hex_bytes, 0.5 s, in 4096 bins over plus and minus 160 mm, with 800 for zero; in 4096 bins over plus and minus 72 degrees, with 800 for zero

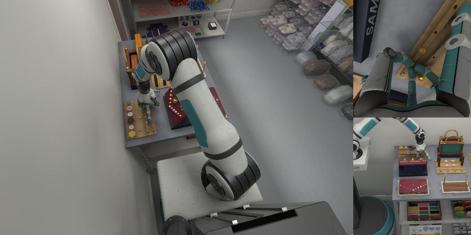R -170 804 545, 0 100 0, -99 0 16, 10, tips 0 -13 133, 110 -36 132, 8 11 133, -8 10 133, -113 -37 129. Base. Head -12 60. Camera 824, 0 87 50, 100 0 0

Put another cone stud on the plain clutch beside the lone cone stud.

8047FD802800800800FFF80082C7EC7EB8008177E97D67EB81E7DF7EC82A80E82A800800800800800
